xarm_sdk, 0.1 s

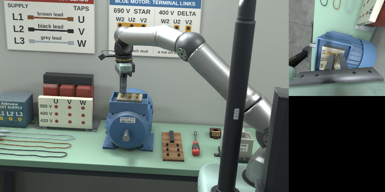R 441 519 243, 0 0 -100, 95 31 0, 17. Camera -1182 352 800, 94 5 -34, 6 -100 4
arm.set_servo_cartesian([441.1, 518.9, 243.0, -180.0, 0.1, 108.3])
arm.set_gripper_position(129)

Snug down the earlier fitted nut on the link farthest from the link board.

arm.set_servo_cartesian([431.6, 518.7, 255.0, -180.0, 0.1, 114.3])
